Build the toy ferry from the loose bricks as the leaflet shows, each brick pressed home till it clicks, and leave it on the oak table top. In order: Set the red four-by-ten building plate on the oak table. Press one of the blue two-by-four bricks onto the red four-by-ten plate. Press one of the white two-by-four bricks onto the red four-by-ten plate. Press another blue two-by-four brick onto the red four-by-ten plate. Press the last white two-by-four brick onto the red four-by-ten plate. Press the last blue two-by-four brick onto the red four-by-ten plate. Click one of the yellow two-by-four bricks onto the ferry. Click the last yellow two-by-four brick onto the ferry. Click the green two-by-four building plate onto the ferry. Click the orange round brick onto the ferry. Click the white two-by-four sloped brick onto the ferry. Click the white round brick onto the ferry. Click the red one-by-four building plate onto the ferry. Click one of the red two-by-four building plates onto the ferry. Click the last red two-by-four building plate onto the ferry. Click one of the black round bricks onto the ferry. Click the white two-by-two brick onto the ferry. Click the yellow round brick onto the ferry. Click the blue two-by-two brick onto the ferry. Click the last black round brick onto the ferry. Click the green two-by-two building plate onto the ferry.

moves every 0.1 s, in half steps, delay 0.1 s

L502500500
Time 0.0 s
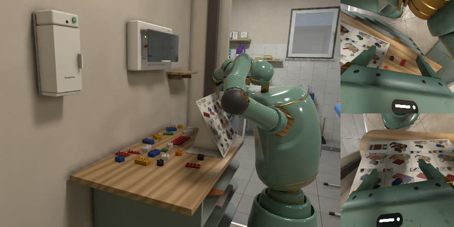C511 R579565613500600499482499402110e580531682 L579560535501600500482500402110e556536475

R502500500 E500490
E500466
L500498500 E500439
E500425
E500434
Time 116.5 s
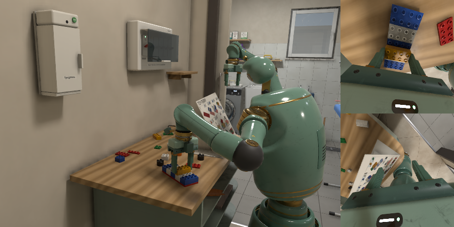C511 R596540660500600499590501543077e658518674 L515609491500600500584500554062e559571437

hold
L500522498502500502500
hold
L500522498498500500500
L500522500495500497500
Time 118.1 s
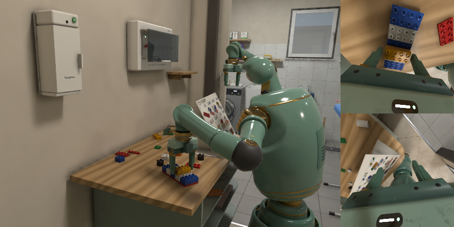C511 R595540660500600500590500543077e658518674 L515609491500600500584500554077e559571437

hold
hold
hold
L502478500502500502500e496504503
L498458502
L482450522505500503500
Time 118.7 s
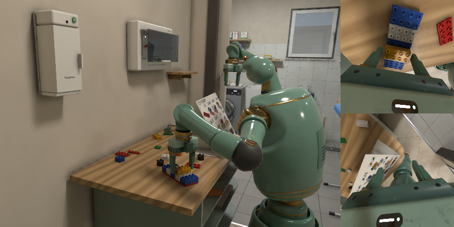C511 R595540660500600500590500543077e658518674 L515606491499600501584500554077e558571437

L462454546507500505500
L448470571509500506500
L445488589509498506500
L447498599509498506500
L452500603509500504500
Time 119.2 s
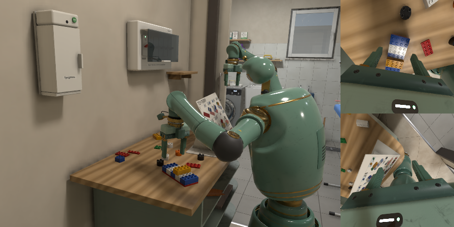C511 R595540660500600500590500543077e658518674 L503597508495600507584500555077e539564447

L456498602507500505500
L456498604507500505500
L459498605507500505500e437468569
L461498605509500506500e446468571
L465498606509498506500
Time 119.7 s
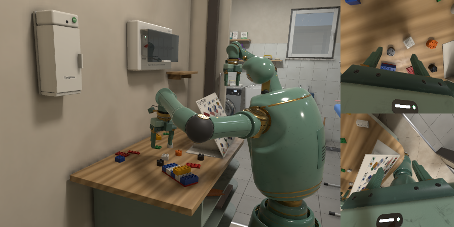C511 R595540660500600500590500543077e658518674 L492597533492599512584500555077e524556462

L471498607509498506500
L474498611509500506500
L478496612509500506476
L484498611509500506500
L490498610509500506500
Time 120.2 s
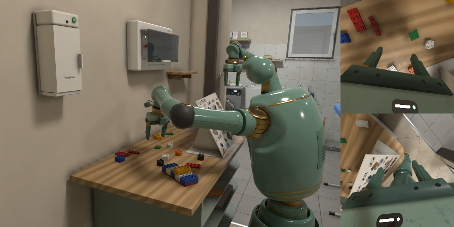C511 R595540660500600500590500543077e658518674 L483596566487597520583500556057e510551489

L494498611509498506500
L497498613509498506500
L500498612509500506500
L505496613507500507500
L507496613507498507500
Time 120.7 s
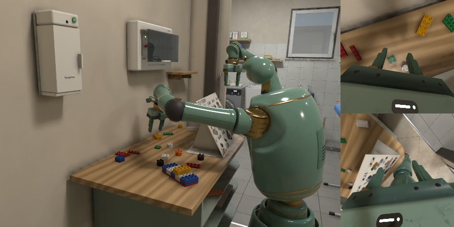C511 R595540660500600500590500543077e658518674 L482596597482595526583500556053e507551515

L506500609509498506500
L505508601509500506500
L504516587509500506500
L502526557
L500528524505500503500
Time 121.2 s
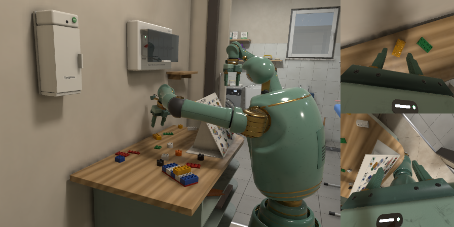C511 R595540660500600500590500543077e658518674 L484598624478592532582500557053e511554536

L499518504
hold
hold
hold
hold
